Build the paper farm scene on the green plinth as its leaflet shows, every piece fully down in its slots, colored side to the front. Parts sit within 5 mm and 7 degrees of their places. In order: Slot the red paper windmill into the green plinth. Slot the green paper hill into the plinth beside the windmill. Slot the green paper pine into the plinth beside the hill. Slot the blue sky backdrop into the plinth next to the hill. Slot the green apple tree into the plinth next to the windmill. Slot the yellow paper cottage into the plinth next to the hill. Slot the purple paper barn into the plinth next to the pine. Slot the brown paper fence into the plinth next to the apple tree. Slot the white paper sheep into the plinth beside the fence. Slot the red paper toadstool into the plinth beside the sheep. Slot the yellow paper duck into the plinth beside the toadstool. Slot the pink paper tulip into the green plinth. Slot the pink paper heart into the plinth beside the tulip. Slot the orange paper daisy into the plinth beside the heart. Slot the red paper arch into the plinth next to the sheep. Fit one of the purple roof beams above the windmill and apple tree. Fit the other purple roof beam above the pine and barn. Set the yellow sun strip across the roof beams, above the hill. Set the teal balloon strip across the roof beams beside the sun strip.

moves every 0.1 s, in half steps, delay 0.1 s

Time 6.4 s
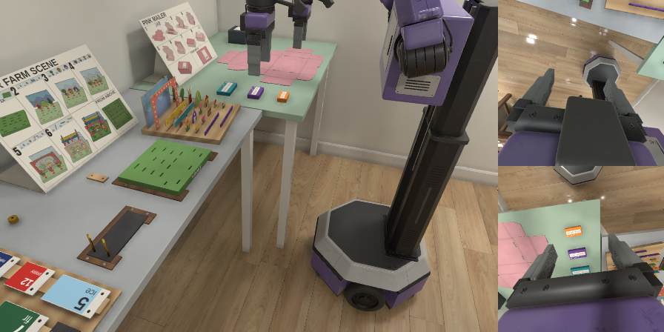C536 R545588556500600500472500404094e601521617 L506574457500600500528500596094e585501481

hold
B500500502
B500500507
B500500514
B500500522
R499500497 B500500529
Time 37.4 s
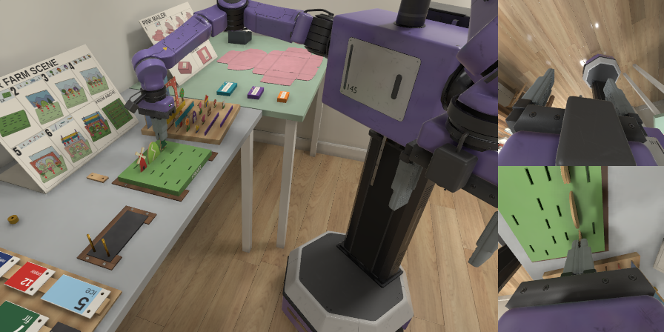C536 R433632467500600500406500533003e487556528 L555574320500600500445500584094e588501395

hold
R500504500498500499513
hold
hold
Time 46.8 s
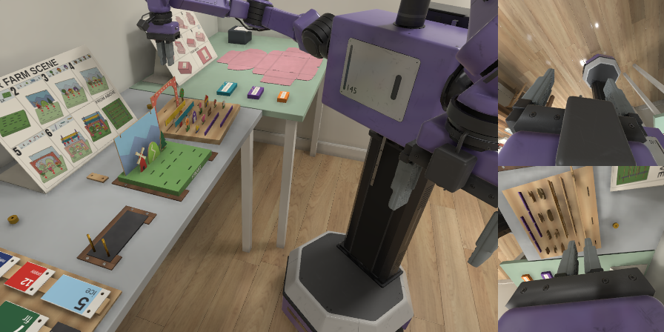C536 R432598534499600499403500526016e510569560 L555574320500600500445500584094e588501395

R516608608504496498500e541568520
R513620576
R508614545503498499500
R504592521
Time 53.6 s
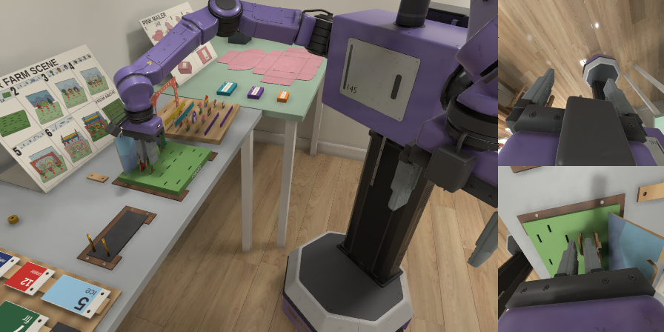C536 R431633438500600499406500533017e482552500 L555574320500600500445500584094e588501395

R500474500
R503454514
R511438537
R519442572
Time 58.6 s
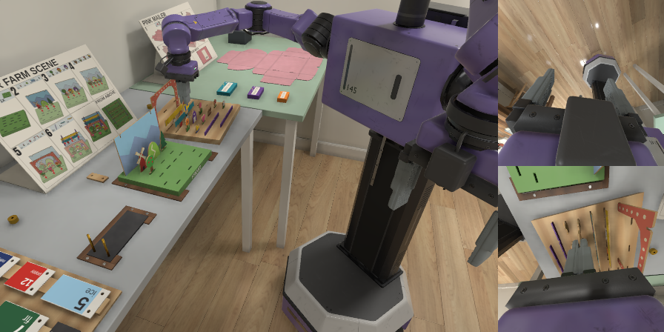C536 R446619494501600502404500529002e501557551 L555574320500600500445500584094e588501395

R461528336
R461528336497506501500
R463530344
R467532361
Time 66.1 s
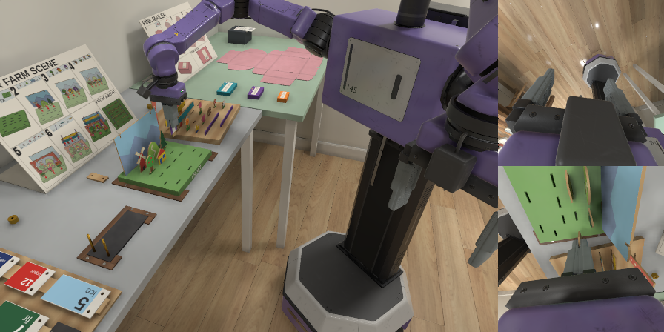C536 R441626468501600501405500532002e489548530 L555574320500600500445500584094e588501395

R497534482
hold
hold
hold
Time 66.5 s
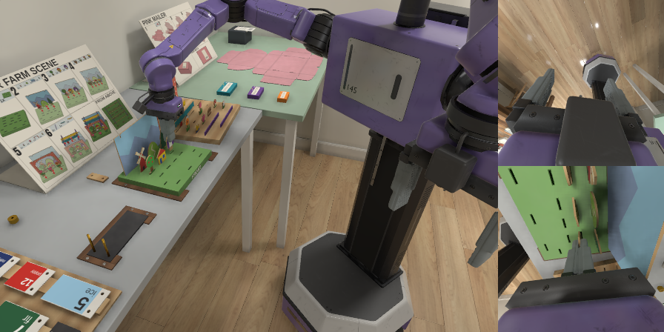C536 R440631463500600500405500533002e487549527 L555574320500600500445500584094e588501395

hold
R500506500502502501500
R500514500
R499520502
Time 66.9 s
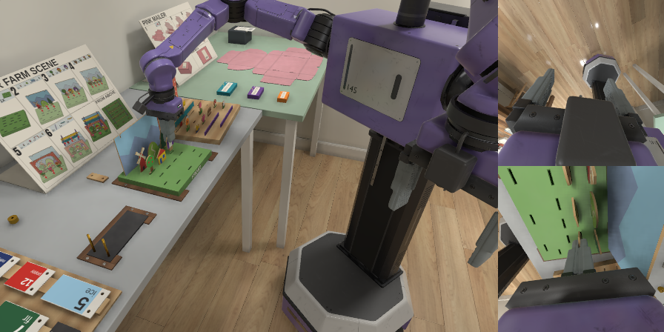C536 R440632463500600500406500533002e487550527 L555574320500600500445500584094e588501395

R497522501
R498522499
R500522500
R500522500500500500500
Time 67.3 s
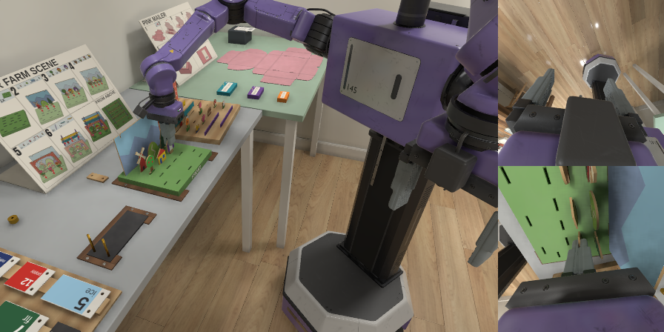C536 R440635464500600500406500534002e487551526 L555574320500600500445500584094e588501395

hold
hold
hold
R498502499500500500514
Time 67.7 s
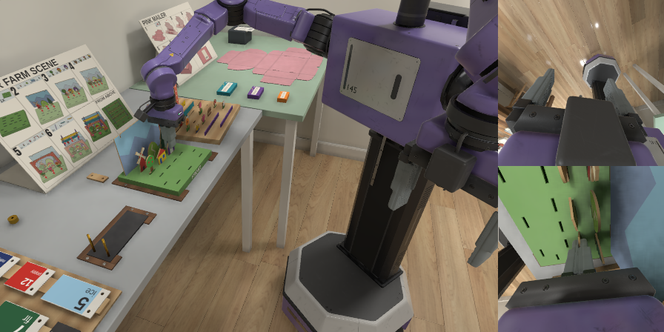C536 R440637464500600500406500534002e486551526 L555574320500600500445500584094e588501395

hold
hold
hold
R503496499
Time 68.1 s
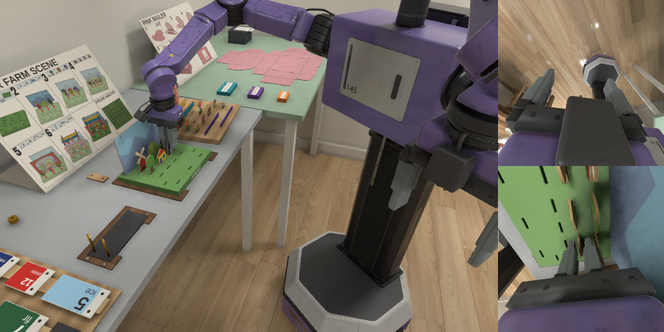C536 R440637463500600500406500534016e486551526 L555574320500600500445500584094e588501395

R503482499
R502464504
R506442520
R515432544
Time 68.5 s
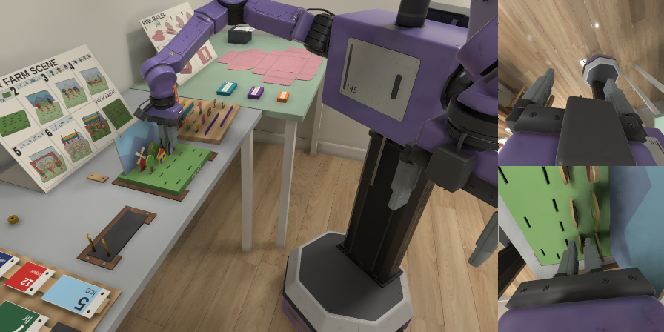C536 R440635463500600500406500534016e487551526 L555574320500600500445500584094e588501395

R529442580500496500500
R541462614500494500500
R551486636500492500500
R556498644501492498500
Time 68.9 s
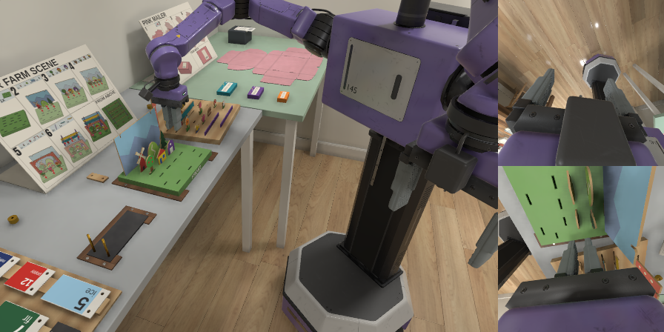C536 R445625477499600500405499532016e497552545 L555574320500600500445500584094e588501395

R557506642501492498500
R556508639501492498500e613670592
R557512637501492498500e618660564
R556514644502494497500
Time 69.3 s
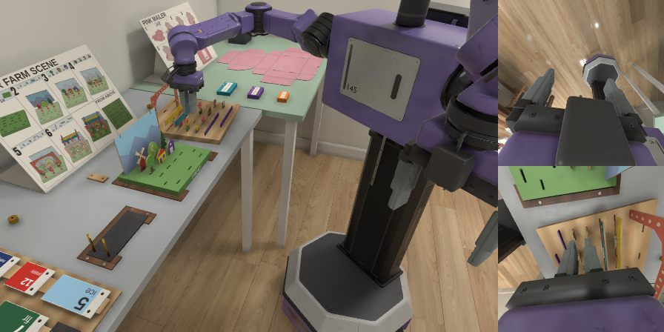C536 R454625500499600499404499527016e515578562 L555574320500600500445500584094e588501395

R551520636504494498500
R545528618
R531536584
R518538548
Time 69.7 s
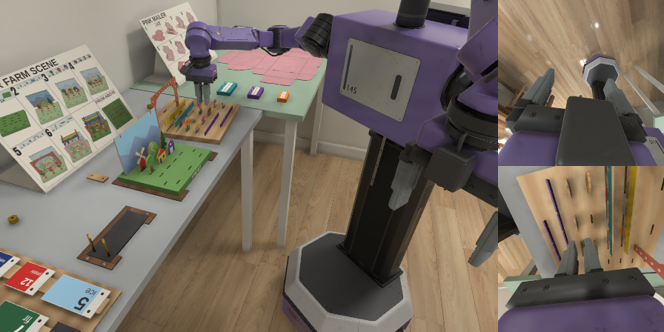C536 R461628520500600499403500524016e529588567 L555574320500600500445500584094e588501395

R506528520
hold
hold
hold
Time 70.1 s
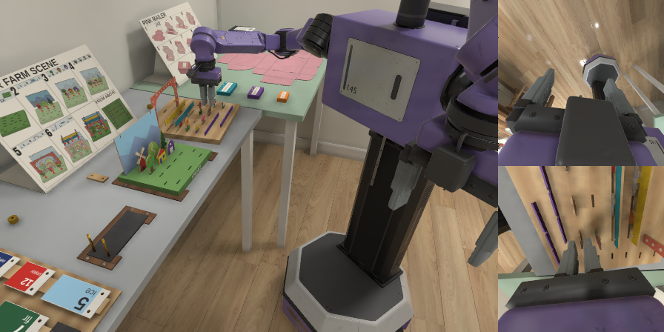C536 R463633526500600500403500524016e535590568 L555574320500600500445500584094e588501395

hold
R501520503
R501538503
R502544501
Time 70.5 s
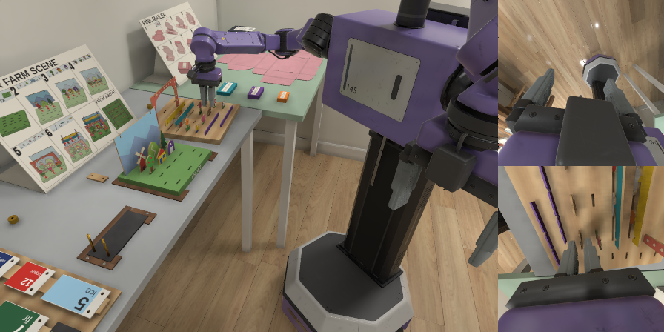C536 R463636526500600500403500524016e535591568 L555574320500600500445500584094e588501395

R502534501499498502500
R502520501
R502508501500500500484
R500502500500500500500
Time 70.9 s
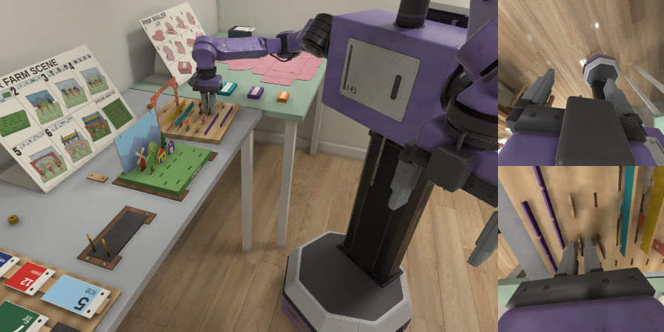C536 R463640526500600500403500523016e536592567 L555574320500600500445500584094e588501395

hold
hold
hold
hold
